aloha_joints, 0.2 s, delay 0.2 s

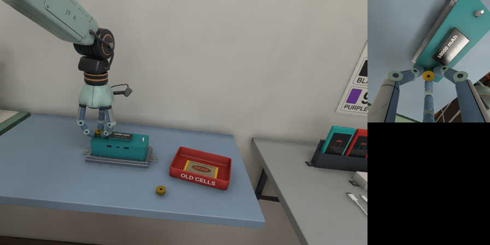R joints 15 31 79 3 60 160, 538 -146 932, 0 0 -100, -100 -6 0, 23, tips 0 -20 146, 16 10 146, -16 9 147. Torso joints 221. Camera -53 -348 1275, 90 -7 -44, -2 -99 12
[0.263, 0.545, 1.382, 0.057, 1.048, 2.789, 0.16, 0.000, -0.020, 0.146, 0.016, 0.010, 0.146, -0.016, 0.009, 0.147, 0.221]

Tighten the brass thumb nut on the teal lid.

[0.264, 0.549, 1.373, 0.055, 1.056, 1.914, 0.21, 0.000, -0.023, 0.146, 0.019, 0.012, 0.146, -0.020, 0.012, 0.146, 0.221]
